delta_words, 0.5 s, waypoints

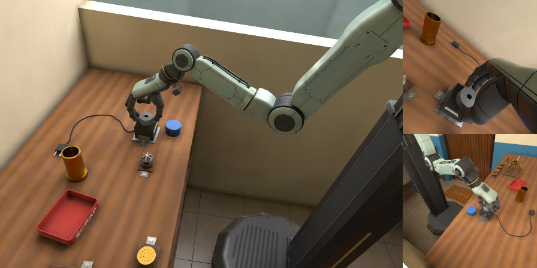R -123 618 746, 1 100 -1, -100 1 7, 53, tips 19 20 149, 31 92 150, 8 92 150, -13 48 80. Camera 704, 8 67 74, 99 -11 0

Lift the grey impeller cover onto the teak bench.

R down 1 near 1 cw 36 open 1t500500500i499500500m500500500r500500500
